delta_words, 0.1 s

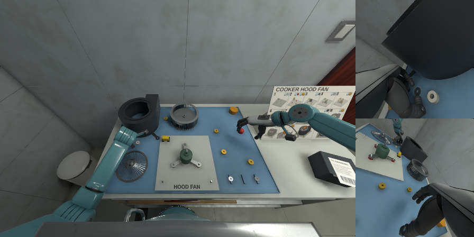R 356 500 343, 0 100 0, -78 0 62, 71, tips 15 4 124, 24 89 126, 6 89 126. L -274 599 340, -1 100 0, 72 0 -70, 17, tips 17 -24 107, 17 -69 108, 6 -43 74. Base. Head 0 49. Camera 1404, 0 75 66, 100 0 0

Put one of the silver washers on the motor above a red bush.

R right 0 open 1t500500500i500500500m500500500 L down 4 close 1t500500500i500500500m500500500 B500500500 E499501
